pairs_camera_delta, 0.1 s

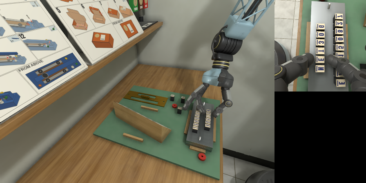R 304 80 619, -18 98 12, -90 -21 38, 22, tips 0 -24 176, 30 95 177, 0 21 178, -30 95 176. Camera 511, -8 -82 -56

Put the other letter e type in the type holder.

position x=+0 y=-1 z=-1 grip=+3 thumb thumb_x=+0 thumb_y=-1 thumb_z=+0 index index_x=+0 index_y=+9 index_z=-4 middle middle_x=+0 middle_y=+2 middle_z=+0 ring ring_x=+0 ring_y=+9 ring_z=-4
